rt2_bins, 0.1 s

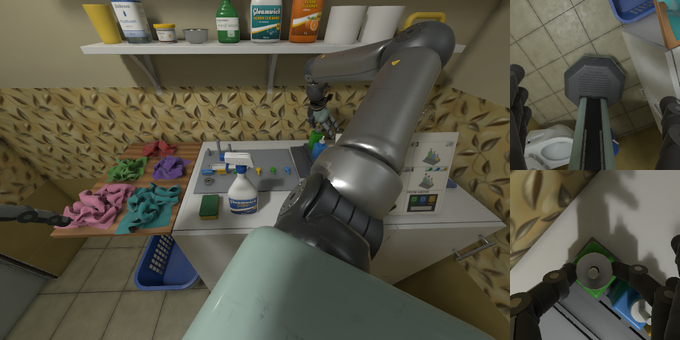R 189 -870 1006, -13 -49 -86, -97 24 1, 29, tips 0 -25 144, 23 79 145, 0 22 146, -23 81 144. L 484 29 1132, 0 0 -100, 0 -100 0, 126, tips 0 76 145, 23 -74 147, 0 -74 147, -23 -74 147. Base. Head -61 42. Camera 94 -75 1410, 36 -64 -68, -87 -49 0

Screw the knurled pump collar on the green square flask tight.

0 128 128 128 128 128 128 195 128 124 129 128 128 128 128 133 129 128 129 128 128 128 128 128 128 128 0 128 128 128 128 128 128 128 128 128 128 128 128 128 128 128 128 128
